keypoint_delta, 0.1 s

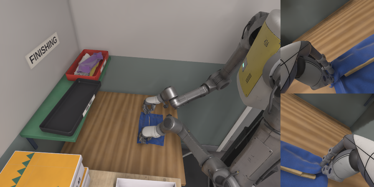R 86 846 757, -11 99 -4, -95 -9 29, 0, tips 18 49 132, 27 59 136, 6 54 133, -12 52 132. L 73 847 544, -5 100 7, 99 6 -11, 1, tips 17 -42 134, 25 -59 136, 6 -59 135, -12 -59 132. Base. Camera 885, 3 66 75, 100 -4 0

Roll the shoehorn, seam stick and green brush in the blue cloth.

Rt501514494i496486495m500498499r500500500 L499500499510499500501500501t500501500i500498500m500499500r500499500 B500500500
